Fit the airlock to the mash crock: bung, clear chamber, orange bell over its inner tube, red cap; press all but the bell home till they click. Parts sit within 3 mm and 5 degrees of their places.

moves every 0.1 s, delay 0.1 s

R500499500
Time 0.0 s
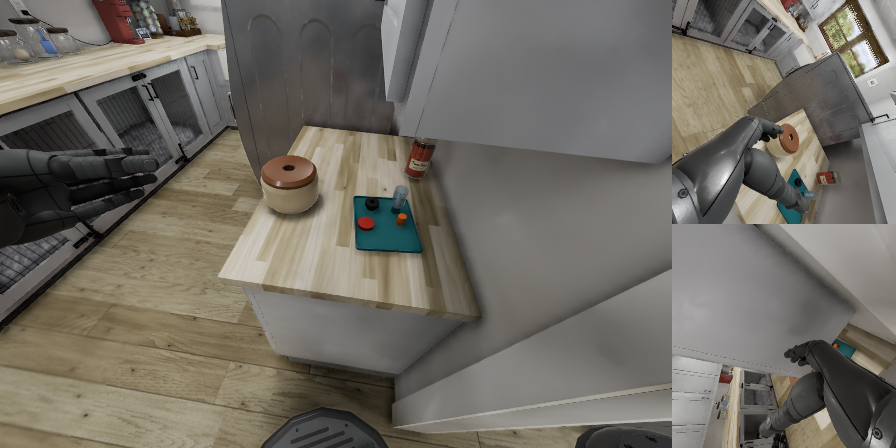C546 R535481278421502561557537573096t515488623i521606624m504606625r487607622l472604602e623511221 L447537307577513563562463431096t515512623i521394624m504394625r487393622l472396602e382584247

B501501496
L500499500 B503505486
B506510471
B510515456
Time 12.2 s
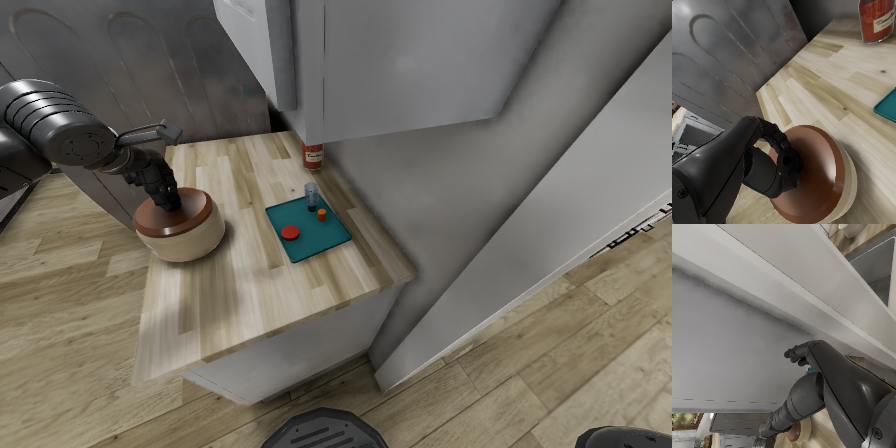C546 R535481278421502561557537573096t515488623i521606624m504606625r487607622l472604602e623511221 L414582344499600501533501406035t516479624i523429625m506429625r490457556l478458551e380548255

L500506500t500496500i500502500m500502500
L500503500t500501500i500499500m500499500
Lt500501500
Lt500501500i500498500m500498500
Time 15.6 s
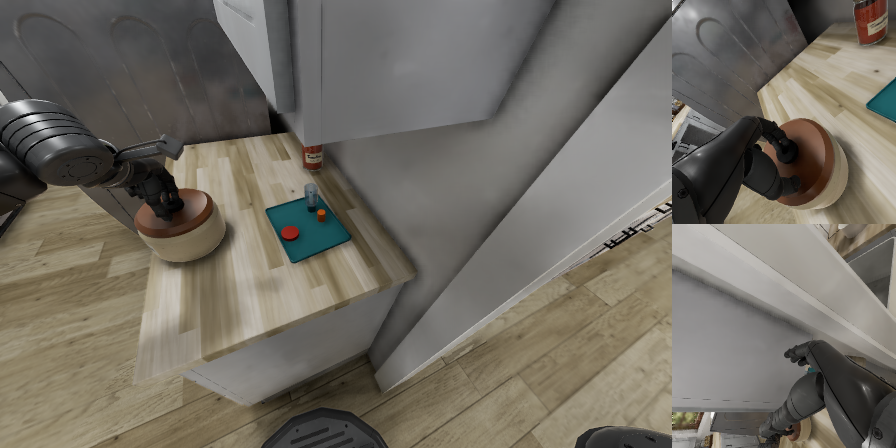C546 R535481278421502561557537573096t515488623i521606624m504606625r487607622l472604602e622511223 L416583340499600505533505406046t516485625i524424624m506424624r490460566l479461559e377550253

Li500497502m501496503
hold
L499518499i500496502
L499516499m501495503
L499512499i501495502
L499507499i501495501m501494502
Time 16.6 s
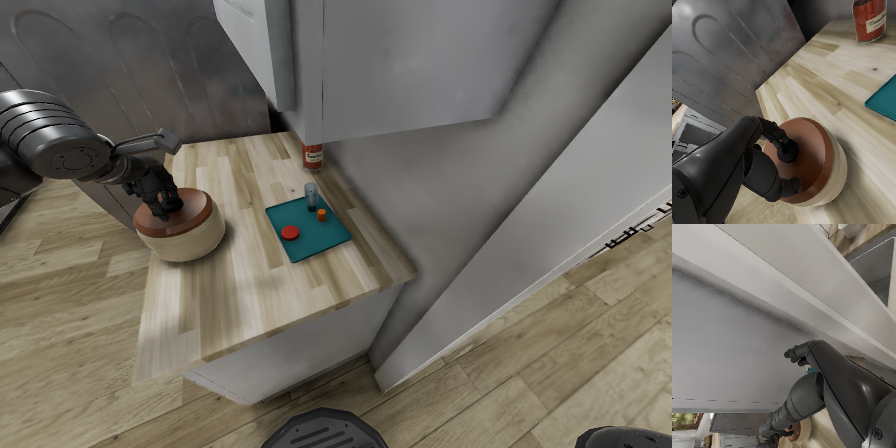C546 R535481278421502561557537573096t515488623i521606624m504606625r487607622l472604602e623511221 L417581338500600501533501406059t515488624i524414626m507414627r490460566l479461559e378548252

L530489512507504502500i500504499m499503499e512491516
L540498516512505504500i500504500m499506499
L544506519516506505500i500503500
L546511520518507505500
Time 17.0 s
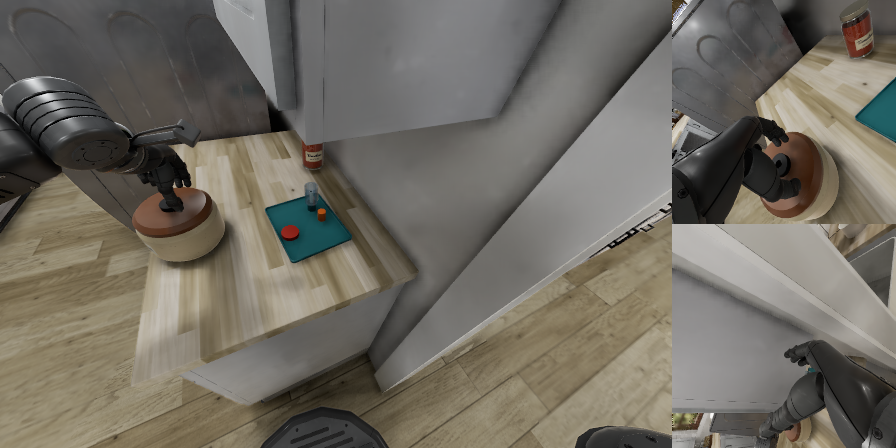C546 R535480278421502561557537573096t515488623i521606624m504606625r487607622l472604602e623511221 L428578344496599512528513405057t515488624i524417625m506416626r490460566l479461559e383547259

L546511521517507504500
L550511523514508503500e523512525
L551509525509509501500e528508528
L552508527504510500500e533505529
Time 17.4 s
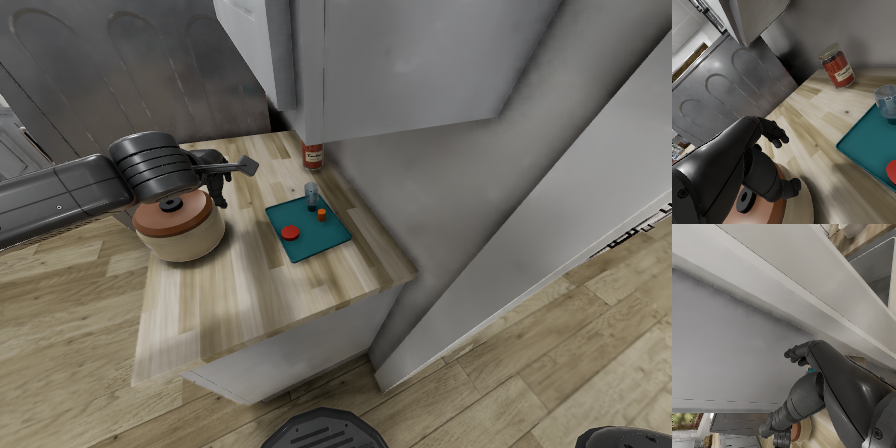C546 R535481278421502561557537573096t515488623i521606624m504606625r487607622l472604602e623511221 L447582353494594532517533407056t515488624i524418625m506417626r490460566l479461559e392551269

L552505527501509500500e536504529
L552502527500509500500e540501528
L552500527500508500500e542500526
L551497526500508500500e543498523
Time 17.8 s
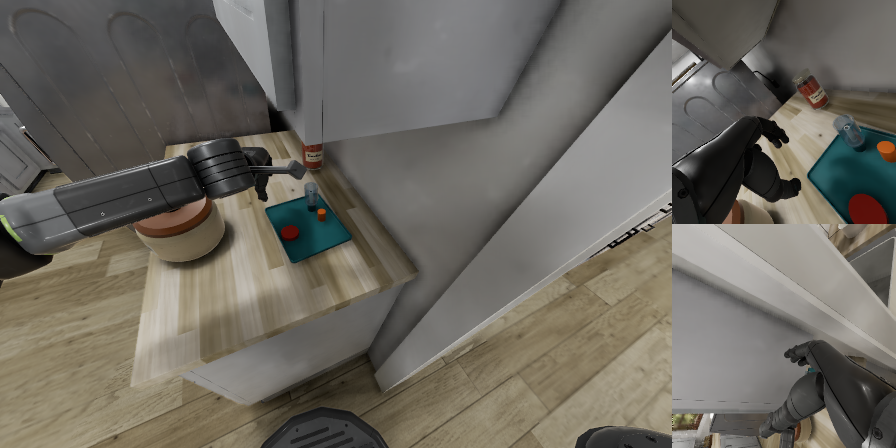C546 R535481278421502561557537573096t515488623i521606624m504606625r487607622l472604602e623511221 L467584364497594534506534406056t515488624i524418625m506417626r490460566l479461559e406552279

L547496524500507500500e542498520
L539496520500505500500e537498515
L529499515500503499500
L518503509500502499500
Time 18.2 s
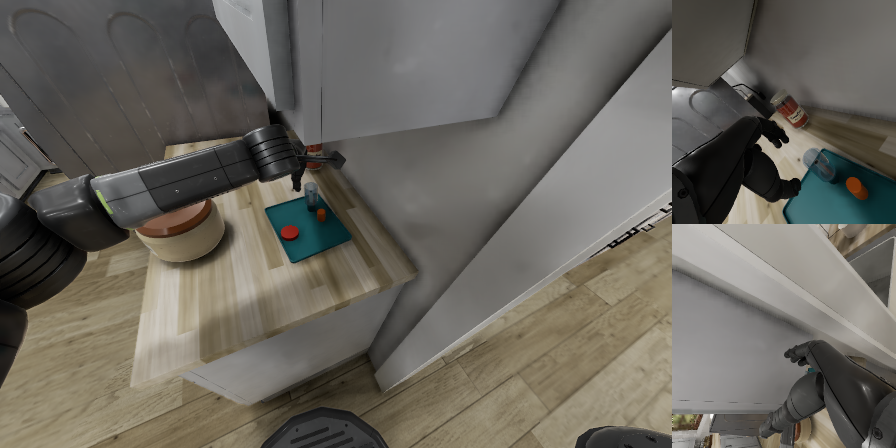C546 R535481278421502561557537573096t515488623i521606624m504606625r487607622l472604602e622511221 L484583373500594534498534406056t515488624i524418625m506417626r490460566l479461559e421551285

L508506503
L503504500
hold
hold
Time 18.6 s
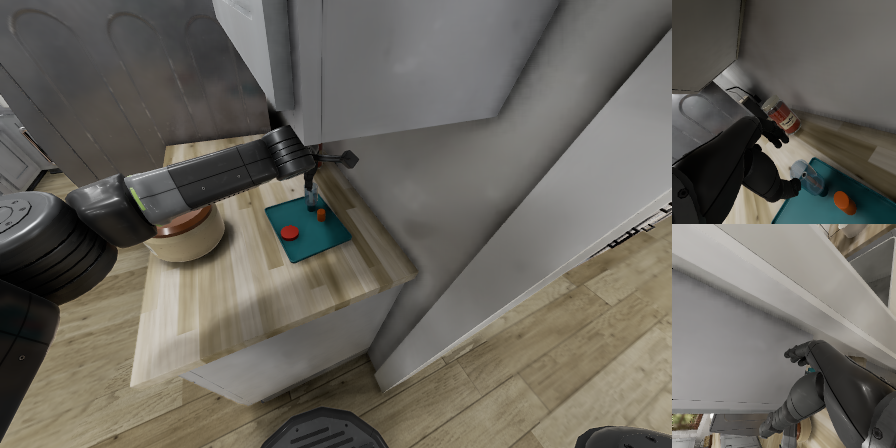C546 R535481278421502561557537573096t515488623i521606624m504606625r487607622l472604602e622511221 L488585374501594533497533406056t515488624i524418625m506417626r490460566l479461559e424552286

hold
hold
hold
L498499499
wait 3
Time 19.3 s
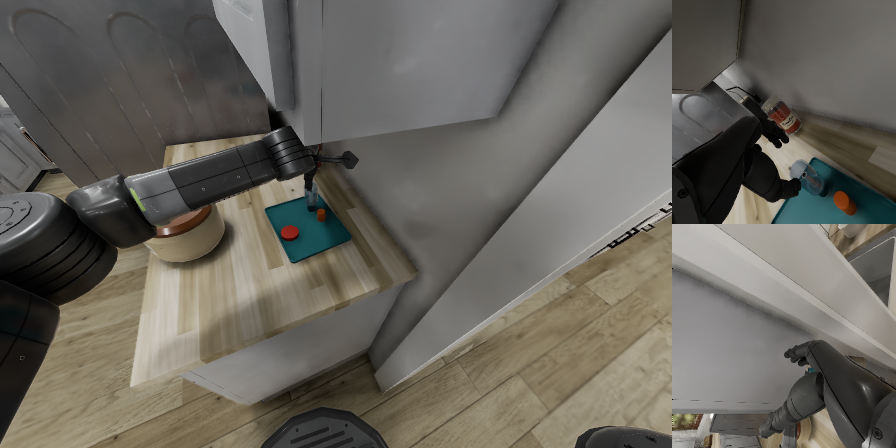C546 R535481278421502561557537573096t515488623i521606624m504606625r487607622l472604602e622511221 L488585374501594533497533406056t515488624i524418625m506417626r490460566l479461559e423552286

L499503499
L499509499t500498500i500503500m500503499
L499516499t500495500i500505500m500506499
L500519499i500505500m500505500
L500520499t500496500i500504500m500504500
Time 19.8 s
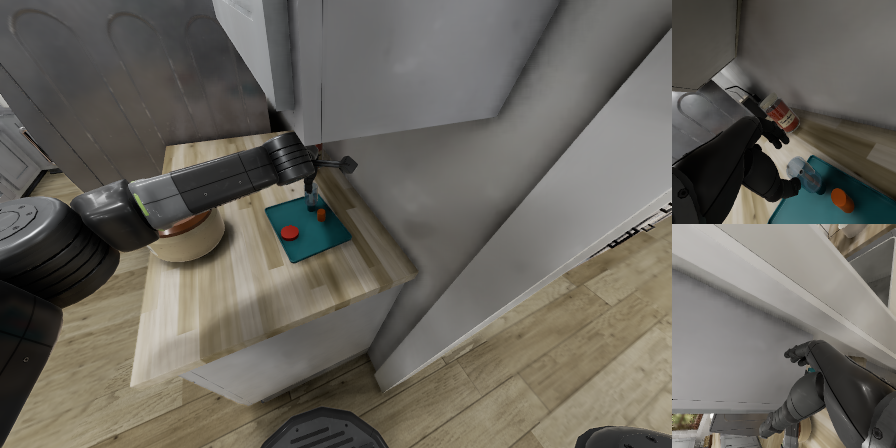C546 R535481278421502561557537573096t515488623i521606624m504606625r487607622l472604602e622511221 L488589374501594533497533406049t515485624i524422625m506421625r490460566l479461559e423555286

L500518499t500497500m500501500
L499513499t500499500m500501500
L499510499t500498500i500502500m500501500e500503500
Lt500499500i499500500
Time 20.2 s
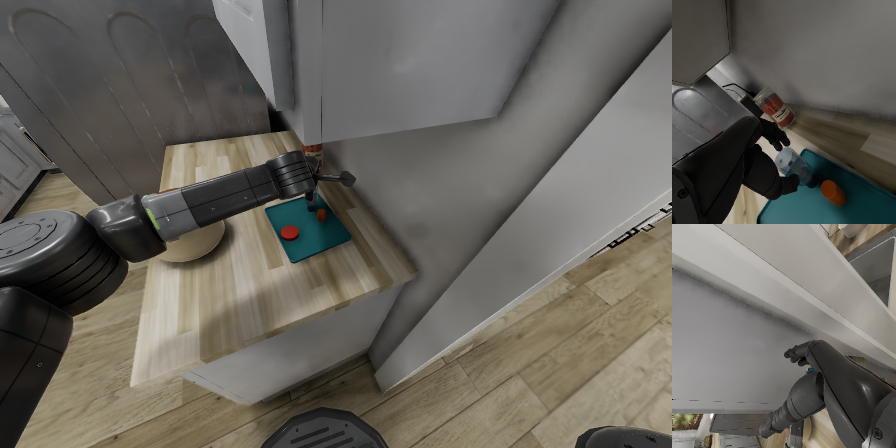C546 R535481278421502561557537573096t515488623i521606624m504606625r487607622l472604602e622511221 L488596374501594533497533406043t515482624i524424625m506424625r490460566l479461559e423559286

Li500499500
Li500499500
Lt500498500i500503500m500502500
Lt500496500i500505500m500505500
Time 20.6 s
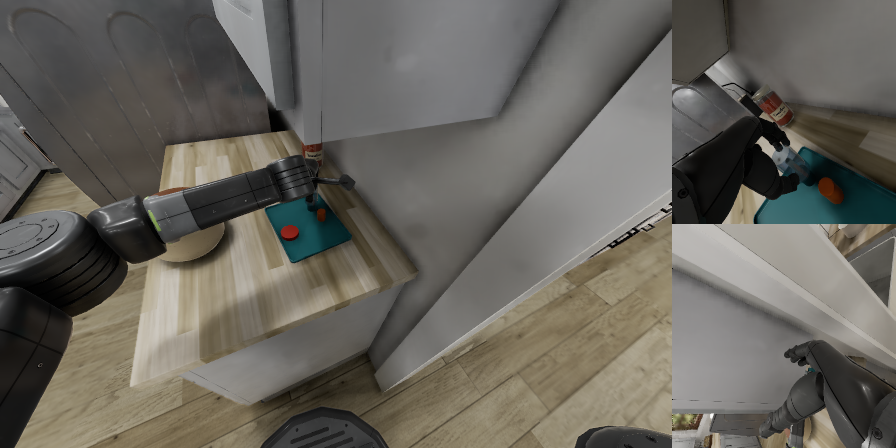C546 R535480278421502561557537573096t515488623i521606624m504606625r487607622l472604602e622511221 L488597374501594533497533406042t515482624i524424625m506424625r490460566l479461559e423558286

Lt500496500i500505500
Lt500501500i500505500m500505500
Lt500498500i500501500m500501500
Lt500492499i500502499m500501499r500500498l500499499
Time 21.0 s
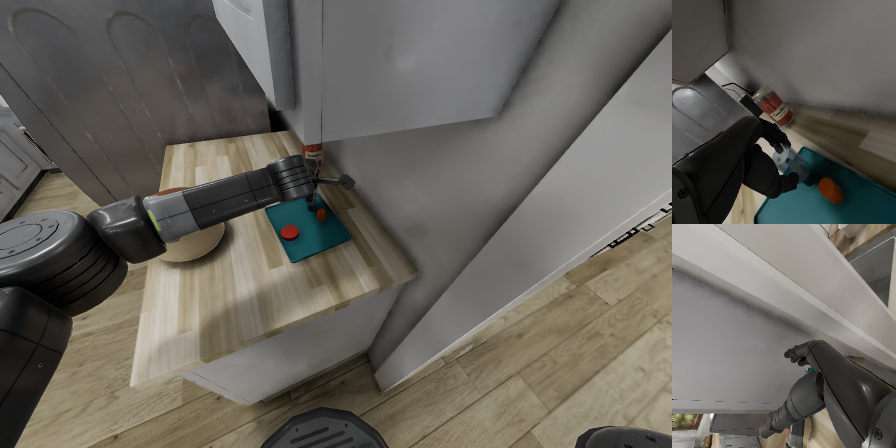C546 R535480278421502561557537573096t515488623i521606624m504606625r487607622l472604602e622511221 L488597374501594533497533406037t515481624i524429626m506429625r490460566l479461559e423558286

Lt501490498r500500497l501500497
L499495499i499503499m500503499r500500497l501499497
L499490499t501492499i499504500r500500497
L499484499t500493499m500504499r500500497l500500498
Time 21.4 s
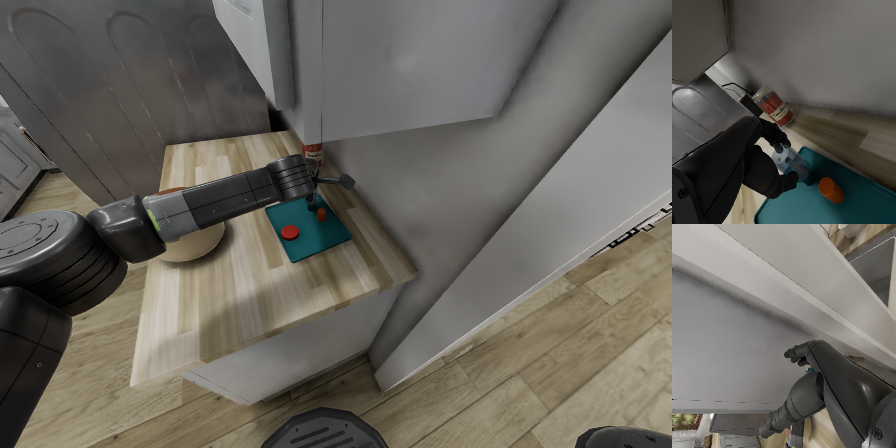C546 R535480278421502561557537573096t515488623i521606624m504606625r487607622l472604602e622511221 L488595374501594533497533406035t515479624i524428625m506428625r490459562l479460556e423558286

L500481499r500500497l500500498
L500480499i500504499r500500497l500500498
L500481499
L499485499t501493499r500499498l500499498
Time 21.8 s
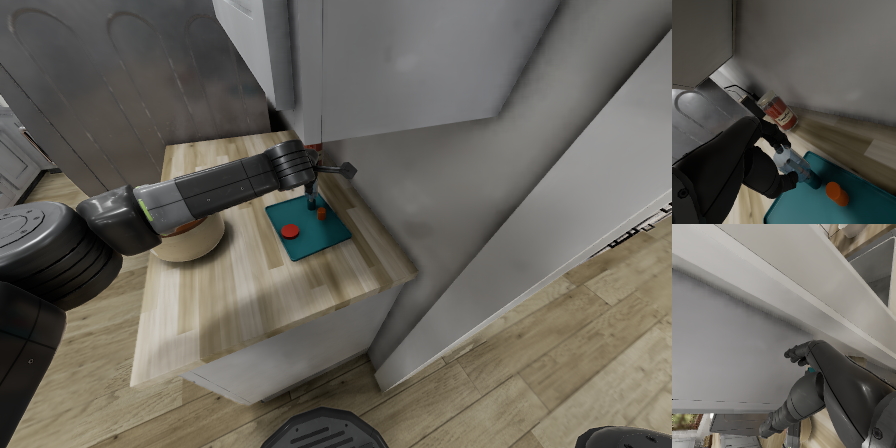C546 R535480278421502561557537573096t515488623i521606624m504606625r487607622l472604602e622511221 L488588374501594533497533406033t515478624i524430625m506429625r490460559l479460554e423554286

L499489499
L499494499
Lr500499499
hold
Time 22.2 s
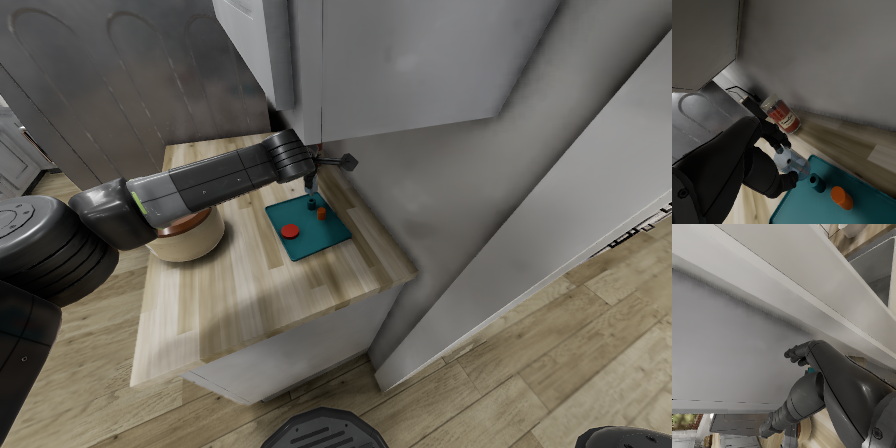C546 R535480278421502561557537573096t515488623i521606624m504606625r487607622l472604602e622511221 L488586374501594533497533406033t515478624i524430625m506429625r490458557l478459552e423553286

hold
L495495497t502482496i499508498m500508498r500500501l500500501
L490491495t503467489i498516496m499516495
L479490490501501500500t505456480i497523492m499522491e479493493
L470492485r499499499l500499499e469494488
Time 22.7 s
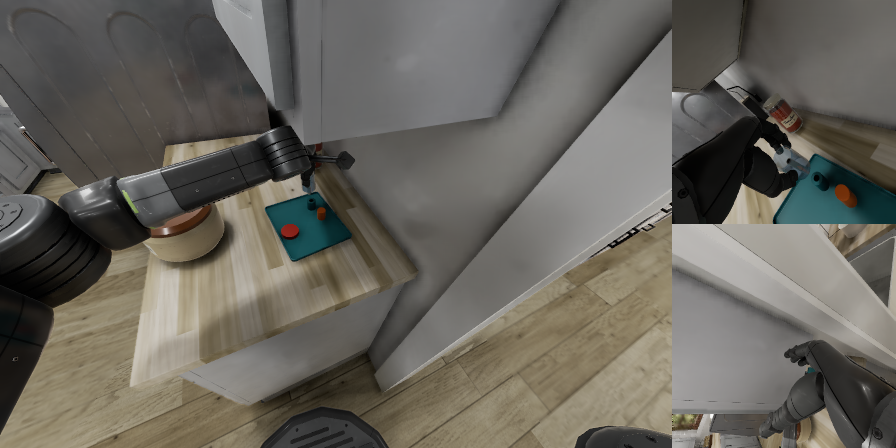C546 R535480278421502561557537573096t515488623i521606624m504606625r487607622l472604602e622511221 L485584372501594534497534406030t515476624i524431625m506430625r490458558l478459553e419552285

L459492481t505456480i497524492m500522491r499499498e459495482
L452489478l500499498e456496478
L449484477501501500500t505456479e453494473
L449480477
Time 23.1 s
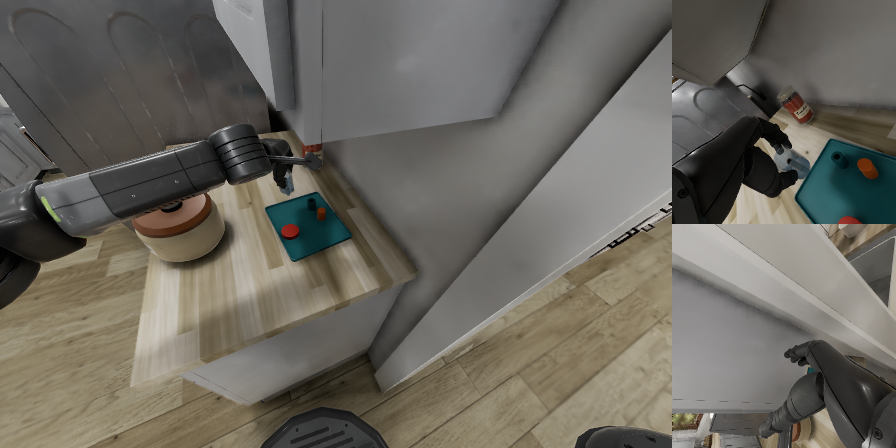C546 R535481278421502561557537573096t515488623i521606624m504606625r487607622l472604602e623511221 L468580365501594535496535406030t515476624i525432625m507431625r489457557l478458551e403550277

L449476478
L450474479499501500500
L450473479e466487466
L451473479497502500500
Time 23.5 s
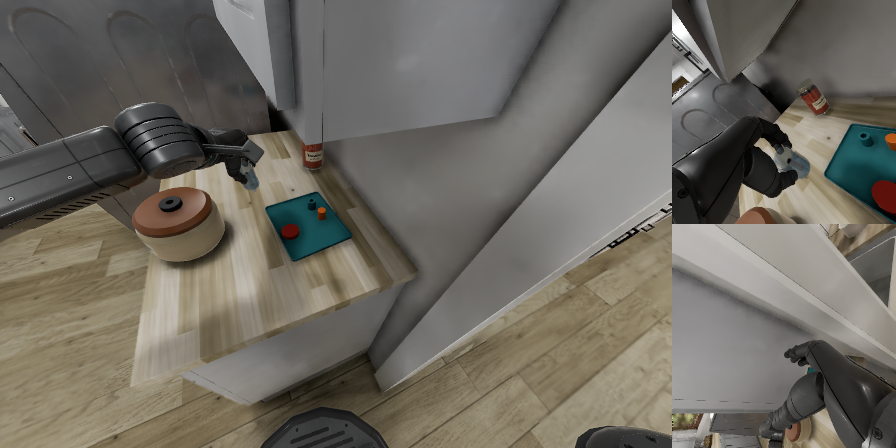C546 R535480278421502561557537573096t515488623i521606624m504606625r487607622l472604602e623511221 L449571357502594535495535406030t515476624i525432625m507431625r489457557l478458551e388547265

L450473480493501500500
L451473481490501501500
L451476481488501501500
L452482481488501501500
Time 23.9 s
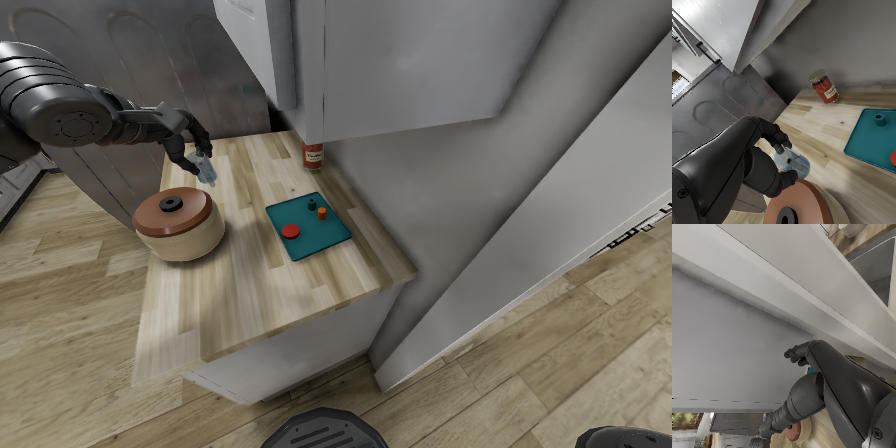C546 R535480278421502561557537573096t515488623i521606624m504606625r487607622l472604602e623511221 L430561350501597525493525403030t515476624i525432625m507431625r489457557l478458551e380542254

L457492483490501501500e489494481
L465502486493501501500e490499483
L478509491
L489512495498500500500
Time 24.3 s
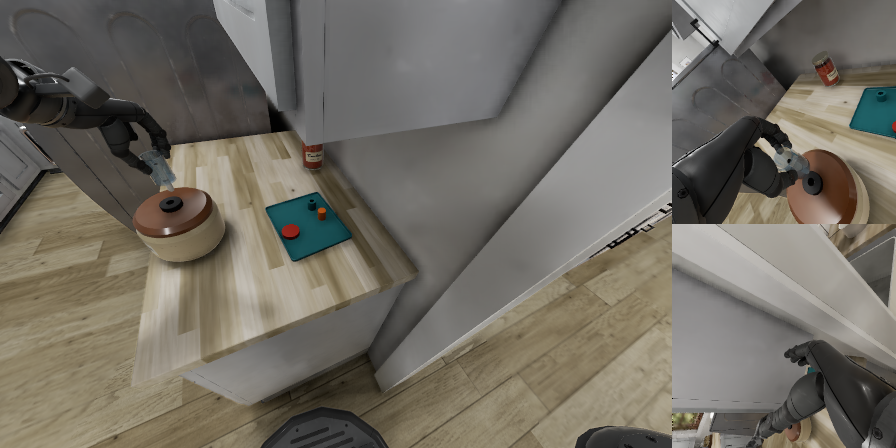C546 R535481278421502561557537573096t515488623i521606624m504606625r487607622l472604602e623511221 L416561344501599515491515401030t515476624i525432625m507431625r489457557l478458551e376541248

L497509498t507455479r500499499
hold
hold
L500499500
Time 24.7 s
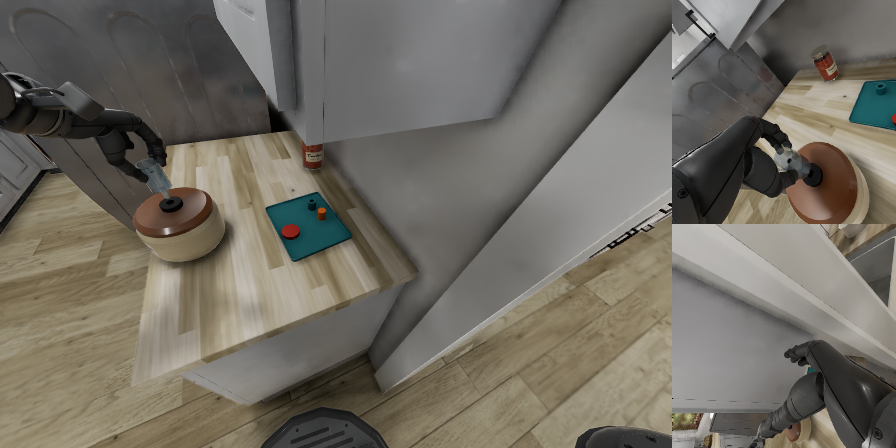C546 R535481278421502561557537573096t515488623i521606624m504606625r487607622l472604602e623511221 L415563344501599514491514401030t516476624i525432625m507431625r490457556l478458551e375542247

hold
L500500500
L500501499499500500500
L499503499
L499504499
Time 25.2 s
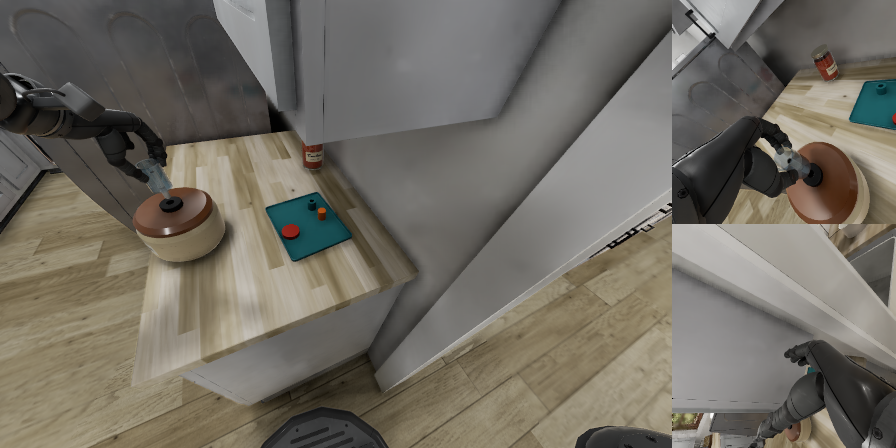C546 R535481278421502561557537573096t515488623i521606624m504606625r487607622l472604602e623511221 L415564344501599513491513401030t516476624i525432625m507431625r490457556l478458551e376542247

L500507500
L500508500
L500510500
L500511499
